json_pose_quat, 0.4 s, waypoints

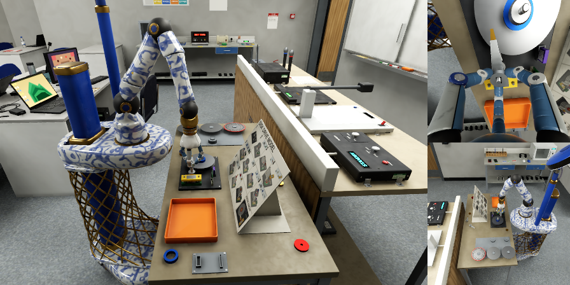R 351 -50 892, 0 -1 -100, 90 -44 0, 26, tips 0 -21 146, 18 10 146, -19 11 146. Base. Camera 593 -992 1512, -13 87 -47, 99 15 0
{"arm": {"position": [0.351, -0.050, 0.892], "rotation": [0.003, 0.848, 0.530, -0.002], "gripper": 0.026, "thumb": [0.000, -0.021, 0.146], "index": [0.018, 0.010, 0.146], "middle": [-0.019, 0.011, 0.146]}, "base": [0.000, 0.000, 0.000]}

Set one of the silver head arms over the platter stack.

{"arm": {"position": [0.351, -0.050, 0.868], "gripper": 0.012, "thumb": [0.000, -0.012, 0.141], "index": [0.005, 0.003, 0.140], "middle": [-0.006, 0.005, 0.140]}}
